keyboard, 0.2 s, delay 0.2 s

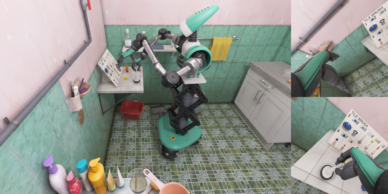R -90 689 1405, -1 100 -5, -100 -2 -3, 8, tips 14 33 124, 23 55 124, 7 58 125, -10 42 56, -22 42 51. L -128 464 1034, 0 100 0, 100 0 2, 96, tips 15 12 123, 21 -106 124, 4 -106 125, -13 -107 122, -28 -104 102. Base. Camera 1660, 0 59 81, 100 -1 0

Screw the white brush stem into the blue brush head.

R> w1 e24 x8
